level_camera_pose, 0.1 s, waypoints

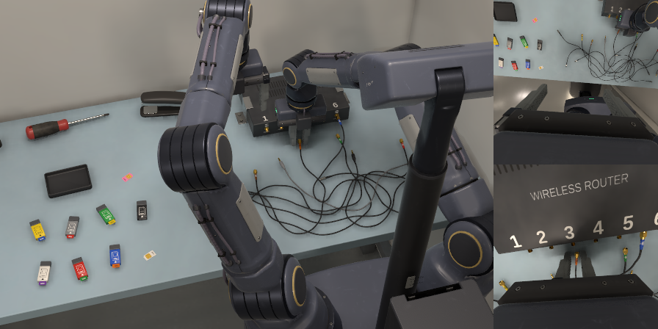R 104 1431 1331, 0 100 0, 99 0 17, 18. L -43 1099 1102, 0 100 0, 97 0 24, 110. Camera 1446, -1 75 66, 100 1 0
R526858583500600500599500517018 L489775525500600500597500524110

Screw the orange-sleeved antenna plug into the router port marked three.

R527858582500600500600500506018
